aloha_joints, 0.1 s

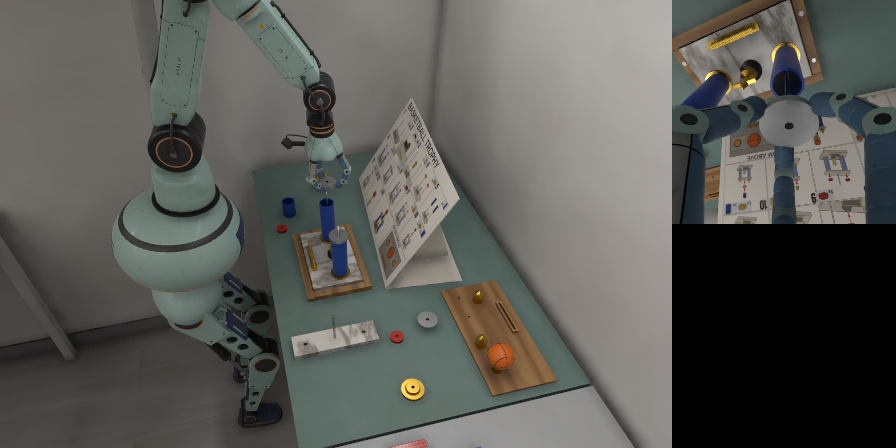R joints 8 6 135 1 32 -48, 313 -45 223, 1 0 -100, 78 63 0, 41, tips 0 -25 146, 27 16 147, -26 15 146. Torso joints 291. Base. Camera 134 -1077 1010, 14 73 -66, 97 -23 -4
[0.136, 0.096, 2.361, 0.025, 0.559, -0.835, 0.29, 0.000, -0.025, 0.146, 0.027, 0.016, 0.147, -0.026, 0.015, 0.146, 0.291, 0.000, 0.000, 0.000]

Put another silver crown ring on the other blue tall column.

[0.133, 0.102, 2.371, 0.025, 0.544, -0.833, 0.19, 0.000, -0.016, 0.143, 0.012, 0.009, 0.141, -0.012, 0.010, 0.141, 0.291, 0.000, 0.000, 0.000]
